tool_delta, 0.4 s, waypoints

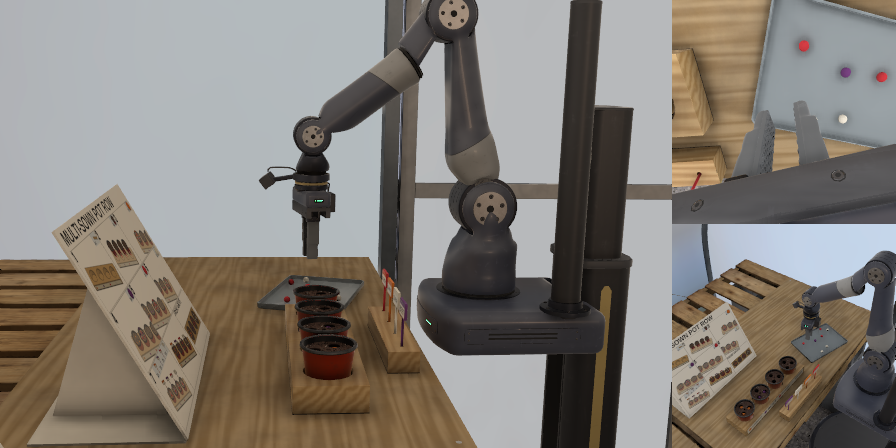R -44 332 1546, 0 100 0, -29 0 96, 20. Base. Camera 447, 0 18 98, 100 -2 0

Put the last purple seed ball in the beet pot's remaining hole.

R486576565499500520500 B500500500
